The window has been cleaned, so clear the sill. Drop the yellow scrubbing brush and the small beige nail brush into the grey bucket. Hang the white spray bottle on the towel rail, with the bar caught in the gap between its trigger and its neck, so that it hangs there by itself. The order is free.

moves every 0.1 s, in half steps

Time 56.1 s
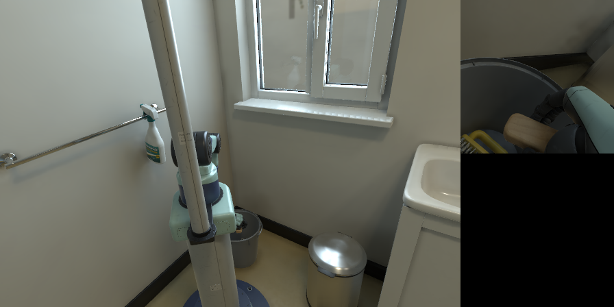C526 R487764543505598517600496498031t515529624i523575625m506574625r490543556l478542551e465621532

R501518502500498500500
hold
hold
R500498500
Rt501513497i500493499m499493499
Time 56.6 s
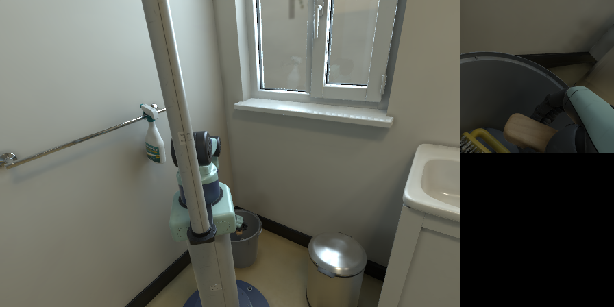C526 R487767543504598517600496499031t515529624i523575625m506574625r490543556l478542551e465623531

Rt500504499i500498500m500498500
Rt500499500i500501500m500501500
Rt500497500i500503500m500503500
Rt500496500i500505500m500505500
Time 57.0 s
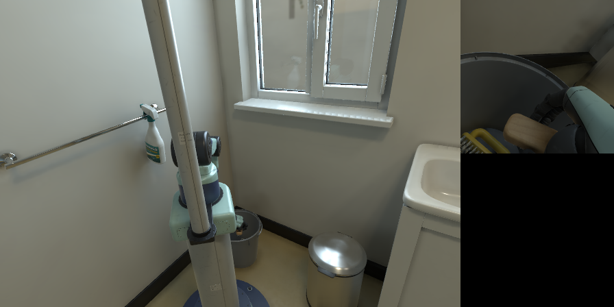C526 R487767543504598517600496499035t515526624i523577625m506576626r490543556l478542551e465623531

Rt500486500i500508500m500508500r500500503l501498502
Rt500488500i500504500m500504500r500499503l500499503
Ri500499500m500500499r500498507l500498506
Ri500498500m500498500r500499504l500500504
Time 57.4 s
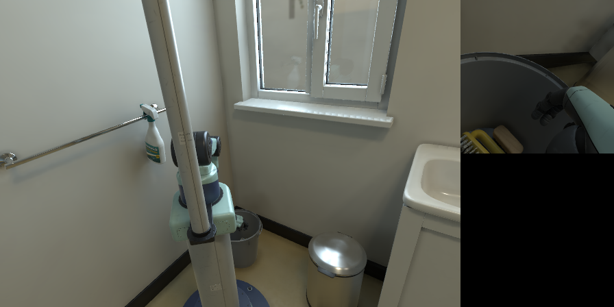C526 R487767543504598517600496499053t515514624i524582625m506582625r490541560l478540555e465623531

Rl500500502
Rr500500502l500500502
hold
Rr500500502
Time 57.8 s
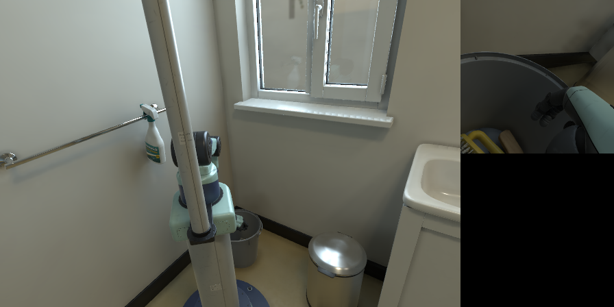C526 R487767543504598517600496499052t515513624i524581625m506580625r490541564l478540558e465623531

Rr500500502l501500501
R500496500t500494500i500506500m500506500
R499478498t500491500i500509500m500509500
R500454496i500507500l500499501e506454517
R498422492e507424526
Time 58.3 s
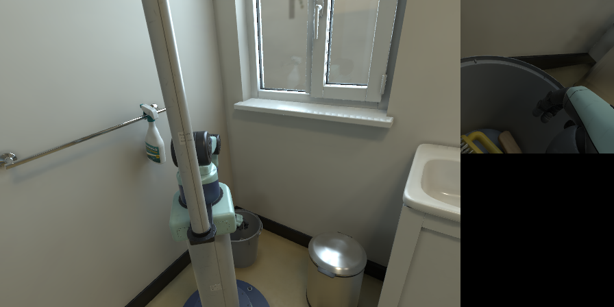C526 R487763543504598517600496499067t515506624i524588625m506588626r490541565l479539559e465620533

R497398488
R496380486
R496376486
R496378486
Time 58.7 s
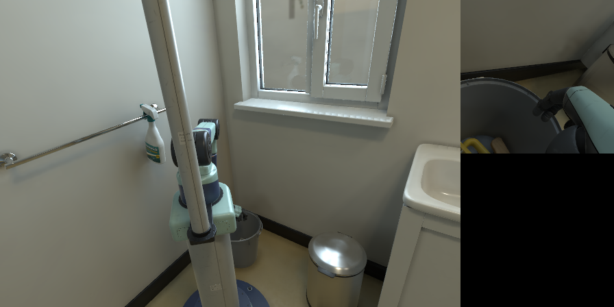C526 R486744540504598517600496499069t515505624i524589625m506589625r490541565l478539560e465601538

R496386486
R497406488
R498432492
R498462497
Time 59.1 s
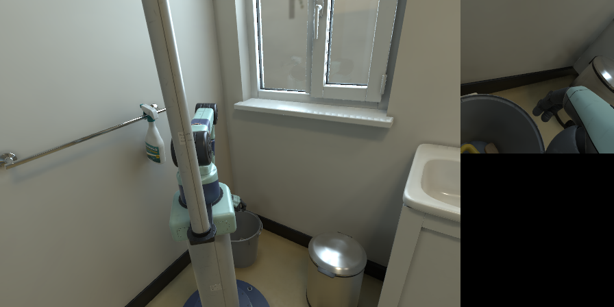C526 R486726538504598517600496499069t515505624i524589625m506589625r490541565l478539560e465584539

hold
hold
hold
hold
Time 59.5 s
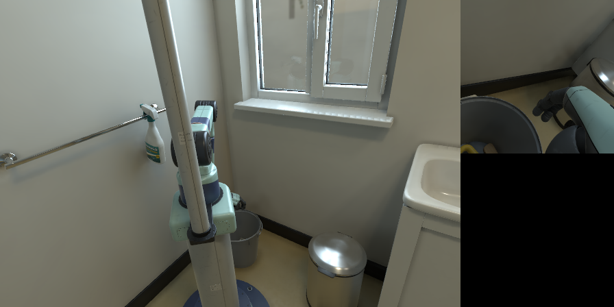C526 R485724538504598517600496499069t515505624i524589625m506589625r490541565l478539560e465582539

hold
hold
hold
hold
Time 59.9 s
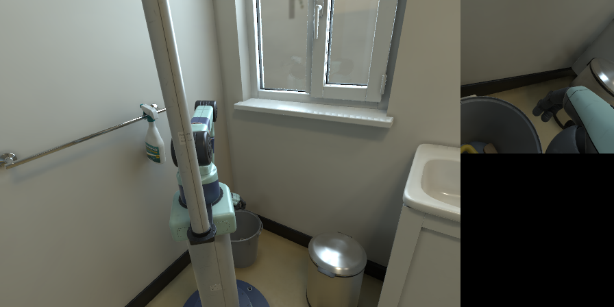C526 R485724538504598517600496499069t515505624i524589625m506589625r490541565l478539560e465582539

hold
hold
hold
hold
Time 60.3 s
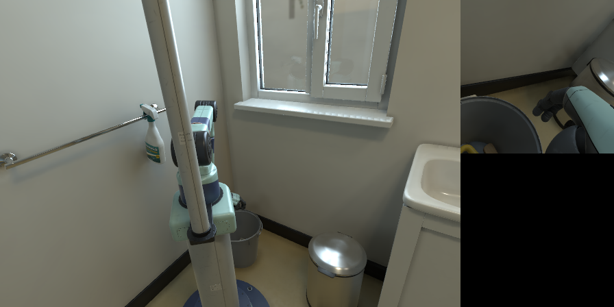C526 R485724538504598517600496499069t515505624i524589625m506589625r490541565l478539560e465582539

done
